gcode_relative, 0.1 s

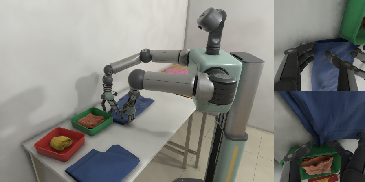R 669 -252 52, 1 24 -97, -86 49 11, 40, tips 0 -29 145, 23 103 129, 0 28 147, -23 103 129. L 526 -172 32, 29 -17 -94, 81 -48 34, 29, tips 0 24 145, 23 -23 146, 0 -22 146, -23 -23 147. Base. Camera 347 950 764, 8 -91 -41, -100 -8 0

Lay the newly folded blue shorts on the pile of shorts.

T1 G91 G1 X0.0 Y-0.1 Z-0.5 A0.0 B0.0 C0.0 S39.5
T2 G91 G1 X0.0 Y0.0 Z0.0 A0.0 B0.0 C0.0 S28.6
